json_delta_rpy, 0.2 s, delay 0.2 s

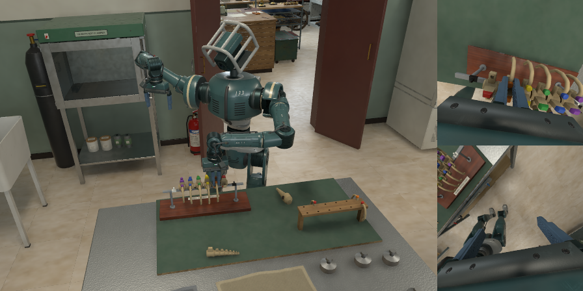R 289 -300 415, 0 0 -100, 0 -100 0, 110. L 485 67 168, 3 2 -100, 49 -87 0, 11. Base. Camera 1677 571 1079, -81 -33 -49, -36 93 -3

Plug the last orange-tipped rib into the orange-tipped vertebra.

{"left": {"grip": 0.26}}
